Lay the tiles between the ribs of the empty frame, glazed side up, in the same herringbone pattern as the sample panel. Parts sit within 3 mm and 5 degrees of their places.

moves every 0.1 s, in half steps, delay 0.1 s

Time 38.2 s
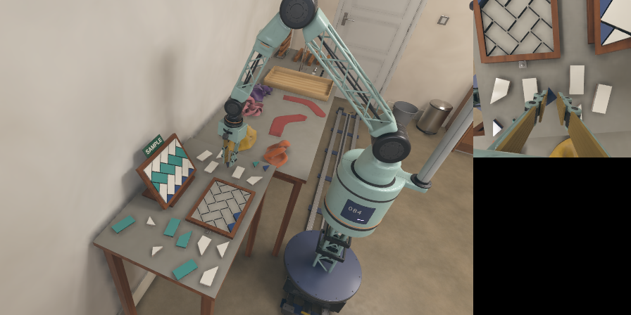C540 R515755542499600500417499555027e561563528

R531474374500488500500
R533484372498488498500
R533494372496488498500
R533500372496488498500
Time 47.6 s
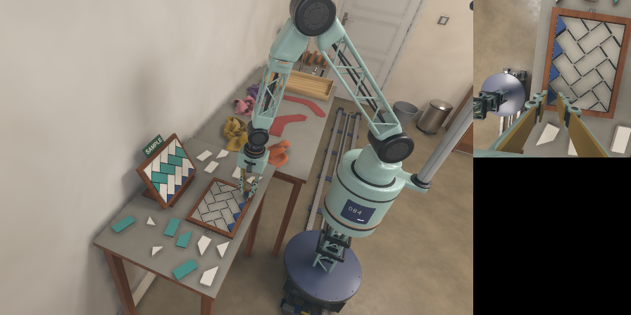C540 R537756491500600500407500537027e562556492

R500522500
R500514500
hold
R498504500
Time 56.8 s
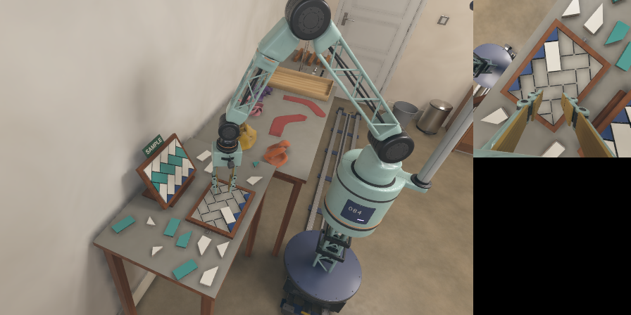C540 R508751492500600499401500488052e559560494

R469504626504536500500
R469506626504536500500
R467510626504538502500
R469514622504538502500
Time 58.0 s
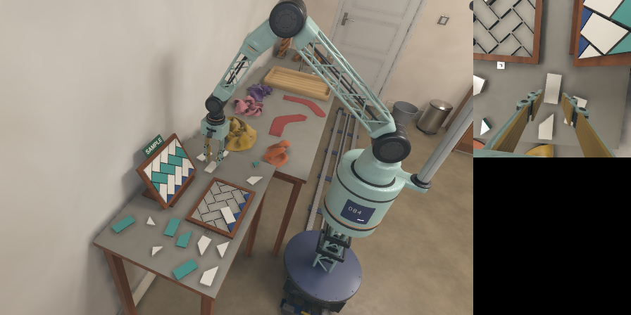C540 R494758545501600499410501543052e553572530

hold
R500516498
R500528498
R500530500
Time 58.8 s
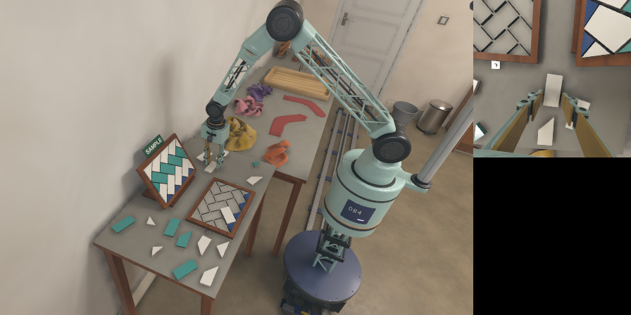C540 R494763545500600500410500543052e550576530

R500500500500500500486
R500500500
hold
hold
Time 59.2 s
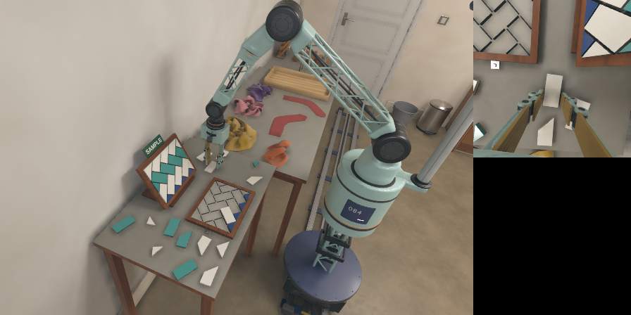C540 R494763545500600500410500543043e550576530

R500500500500500500493
hold
hold
hold
R500482500
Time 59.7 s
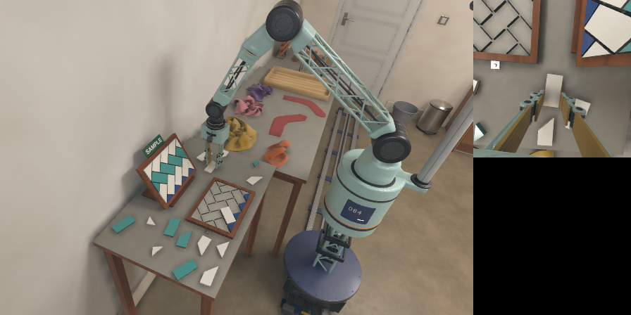C540 R494763545500600500410500543041e550576530

R502464498
R510450486500494500500
R520452468500484500500
R541456434500468498500
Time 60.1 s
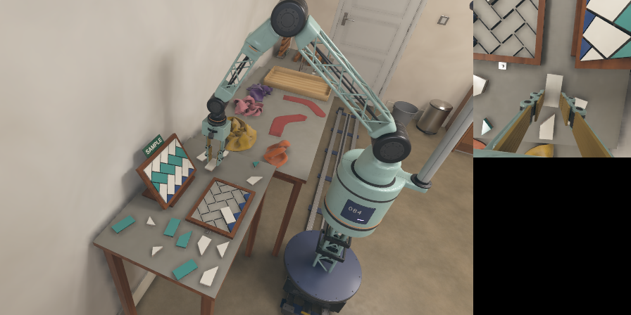C540 R496756543499600500408499540041e553571529

R561462405500456498500
R571474387500448498500
R575486383498444496500
R575498381498444496500
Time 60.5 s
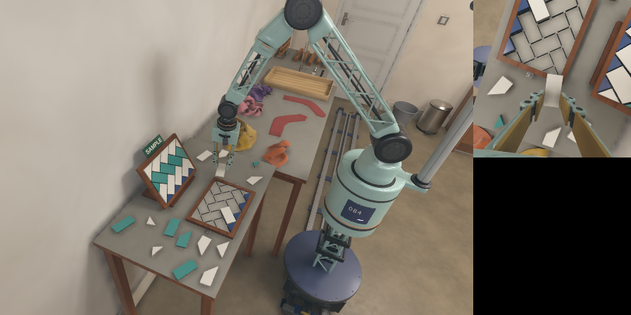C540 R508749524498600502400498509041e560560516

R575508383496444496500
R569518393496448496500
R559528409496456496500
R539532438496470496500
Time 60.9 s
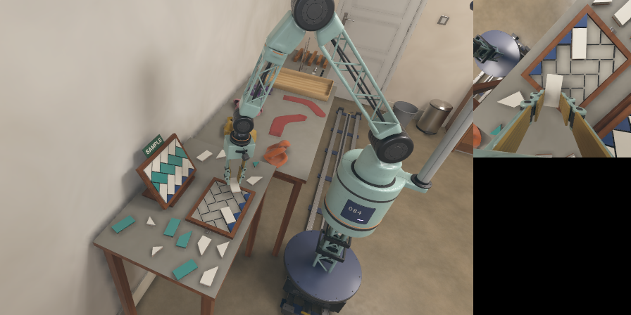C540 R523751501498600502404499471041e563555500

R522530466498484496500
R508520490
hold
R500500500498500500500
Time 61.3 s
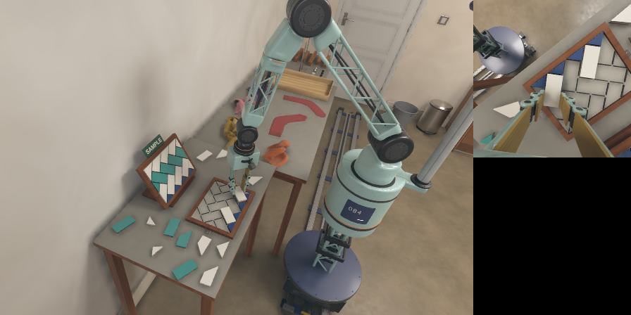C540 R527756495500600501408500461041e560558494

hold
hold
R500510500
R500520500
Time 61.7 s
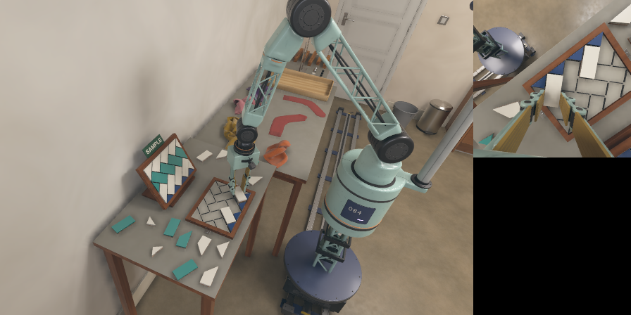C540 R527756494500600500408500461041e560558495

R500522500
R500514500
R500506500
hold
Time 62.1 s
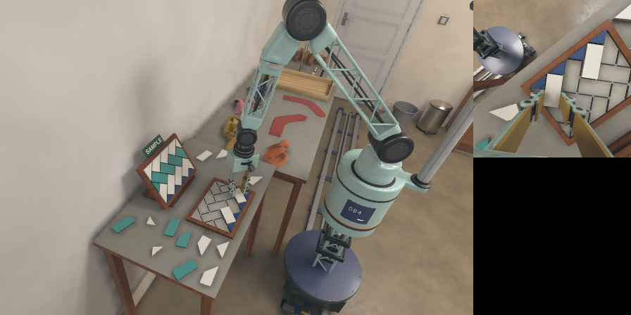C540 R527760495500600500408500461041e557561495

hold
R500500500500500500510
R498500500500500500507
hold
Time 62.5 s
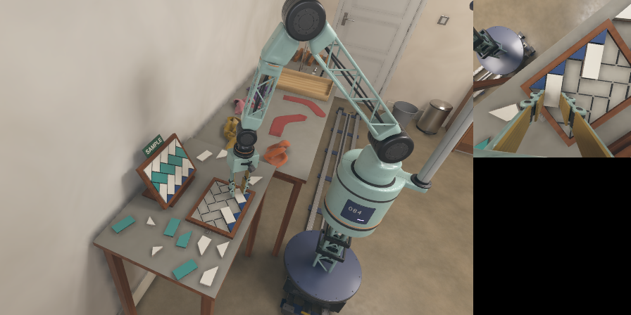C540 R527760495500600500408500461041e557562495

R500500500
hold
hold
hold
R500484500
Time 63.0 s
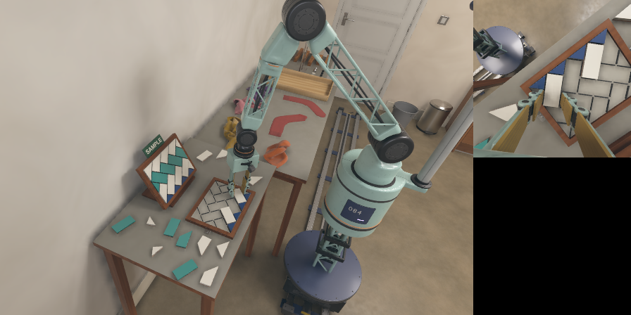C540 R527760495500600500408500461049e557562495

R500470504
R506462516500506500500
R514468534500516500489
R527474568500530500500
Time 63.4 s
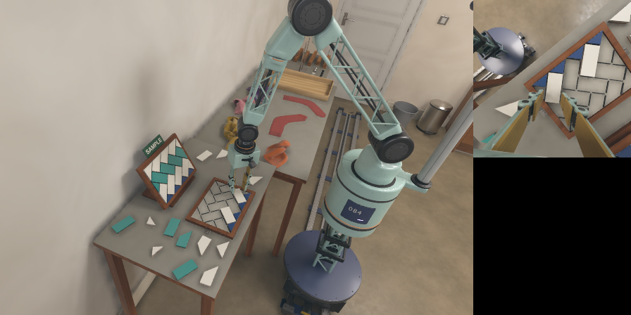C540 R527755496500600500407500463049e561558496

R541478598500540498500
R545488614500546498500
R547492614500548498500
R547498614502550500500
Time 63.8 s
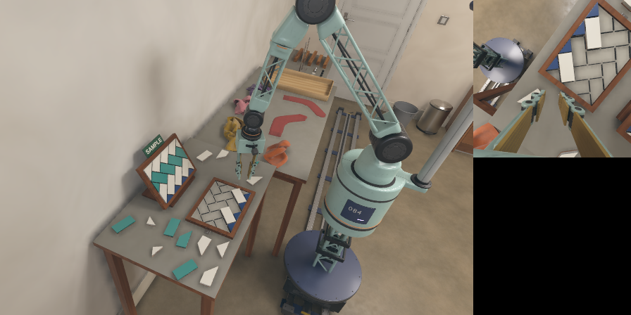C540 R535751516500600499400500491038e567553510

R547504616502550498500
R547510614502548498500
R545516614502548498500
R543522602504542498500
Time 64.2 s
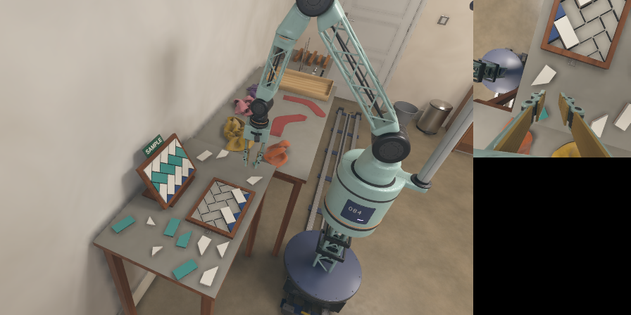C540 R545752539499600498403499526038e572552529

R535528584504536498500
R522528554504522498500
R512524528504510498500
R504516510504504498500
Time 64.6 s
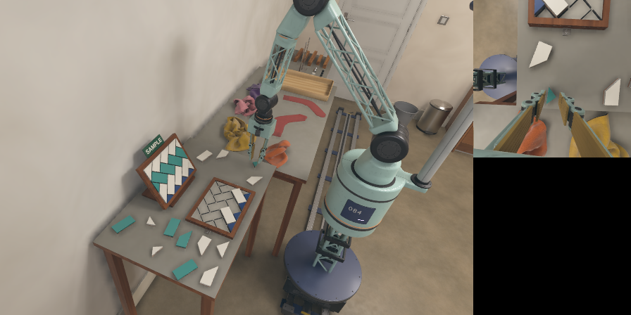C540 R551757555499600499411500546038e573556544

hold
hold
hold
R500514500500500500500
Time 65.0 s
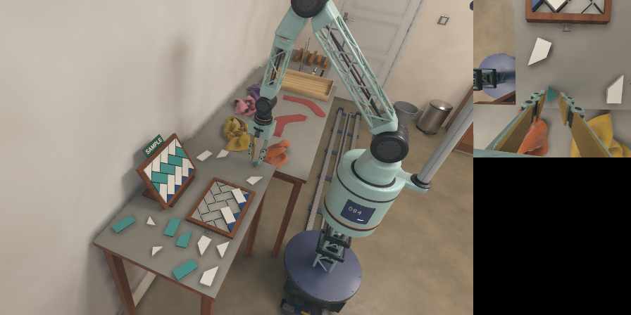C540 R551758555500600500412500547038e572558545

R500528502
R500530502
R500520500
hold
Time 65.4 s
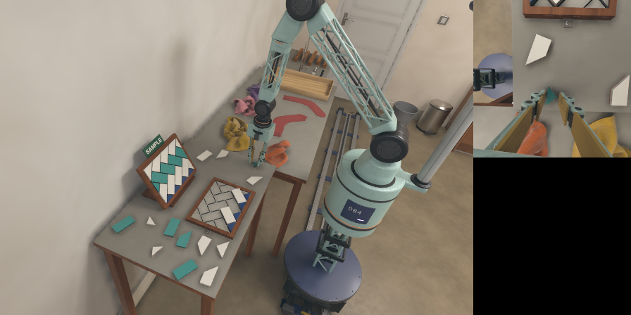C540 R551763555500600500412500547038e569561547

hold
R500500500
R500500500500500500485
hold
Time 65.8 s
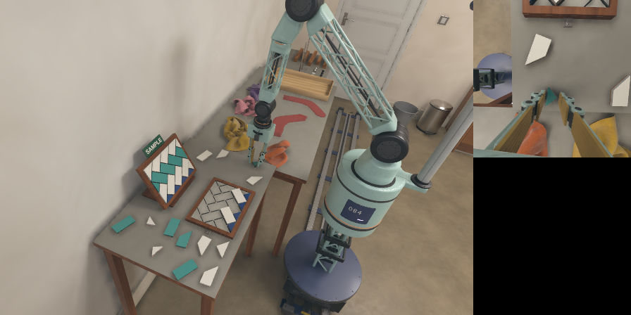C540 R551763555500600500412500547038e568562547

hold
hold
R500500500500500500492
hold
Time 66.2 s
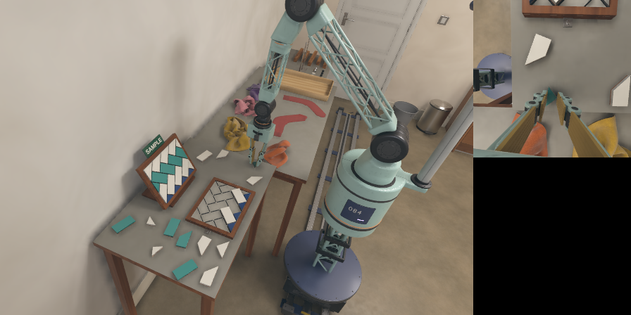C540 R551763555500600500412500547027e568562547

hold
R500484500500500500504
R498466498
R492456482500508500500
R482460460500516500500
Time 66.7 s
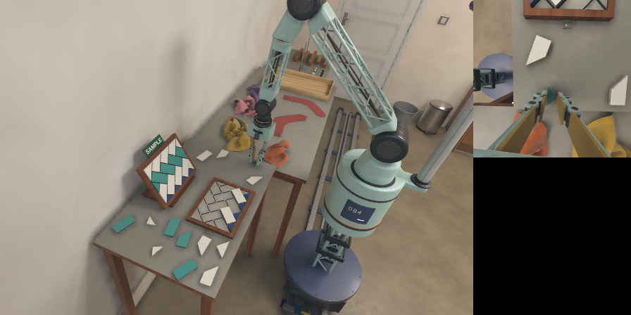C540 R551760555500600500412500547027e570559546

R463466426500530500500
R449468396500540500500
R439476379500546500500
R437484377498548500500
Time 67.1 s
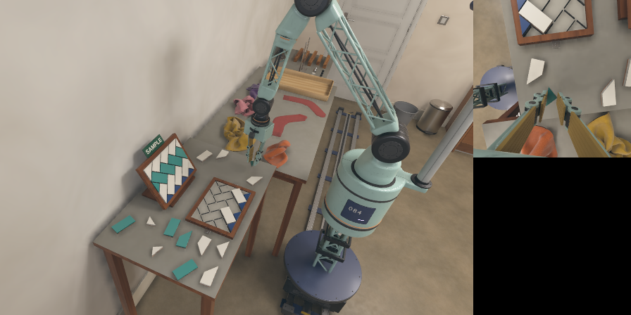C540 R544753542500600501423499564027e571553532

R439490377496548500500
R439494375494548502500
R439496375494550502500
R439498375494550504500
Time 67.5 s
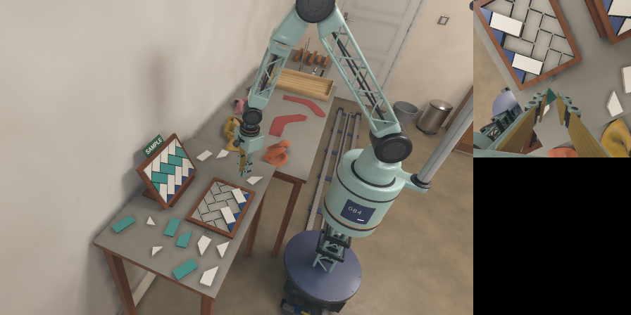C540 R532750517501600502449498586027e567553510

R439500375494550502500
R439502375496548502500
R439504377496548502500
R439508375496550502500
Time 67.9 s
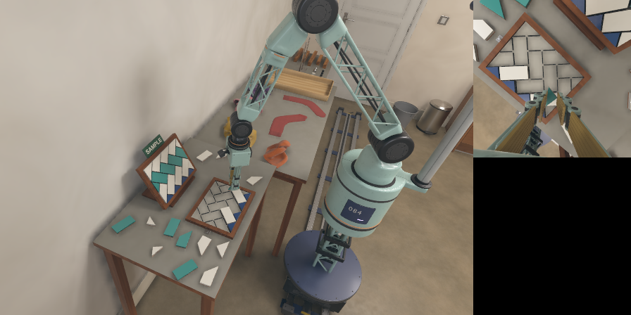C540 R519749491501600502482498598027e563555491

R439510375494550504500
R437516377494548504500
R443520386496544502500
R451524400496538502500
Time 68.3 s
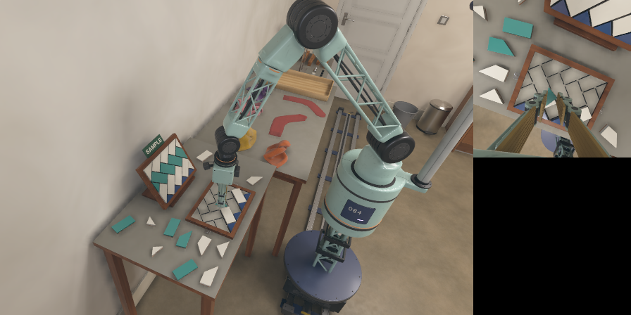C540 R507751466501600502517498599027e559561474

R465526430496528504500
R480524460494516504500
R492516486
R498508498496502502500
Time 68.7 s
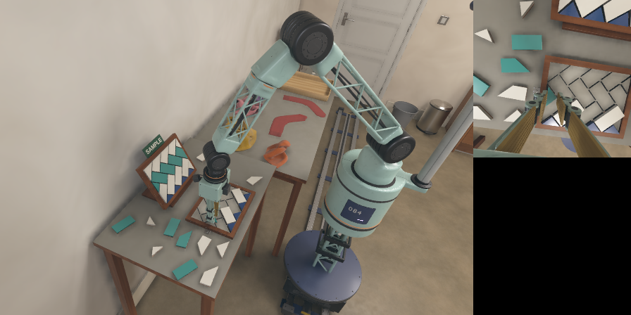C540 R499756450501600502536498593027e555568464

hold
hold
R500512500
R500520500
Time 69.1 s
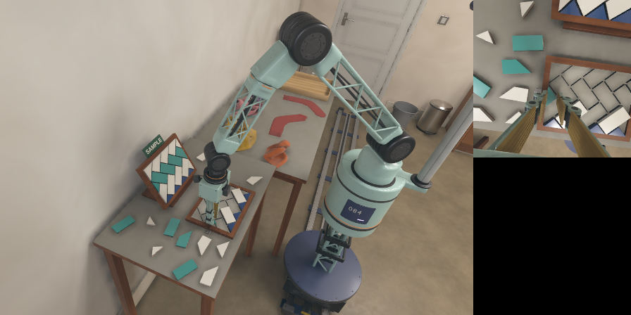C540 R499757450500600500537500593027e555569464

R498522500
R500514500
hold
hold
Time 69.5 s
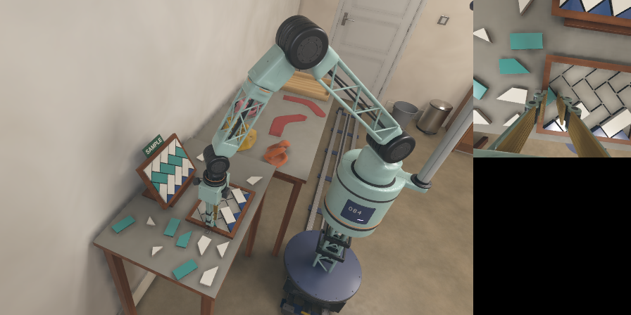C540 R499760450500600500537500593027e553571464

hold
R500502502500500500510
R500502502500500500508
hold
hold
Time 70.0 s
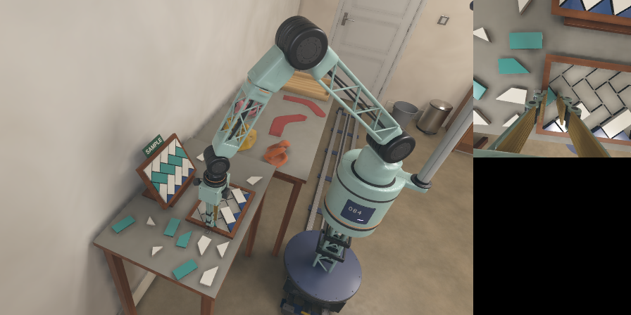C540 R499760450500600500537500593027e553572464

hold
hold
R500484498
R498468498500498500503
R486462492500492500500
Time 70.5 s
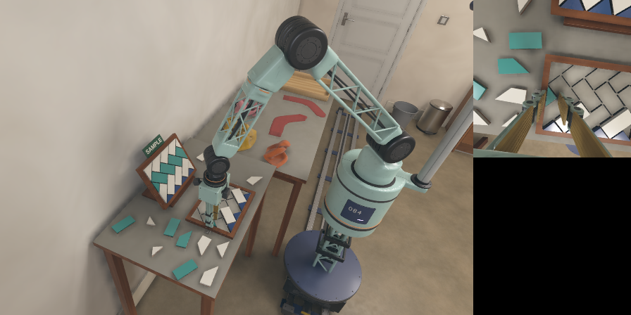C540 R499760450500600500537500593035e553571464

R470468480500480500500
R440474461500460498500
R415478443500442498500
R399488435500434500500
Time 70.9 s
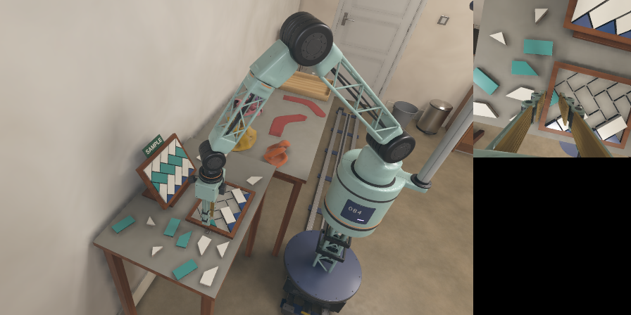C540 R493753446500600500523500597038e555569463

R397494433500430502500
R397498433498430502500
R397504431498430502500
R397512431498430504500
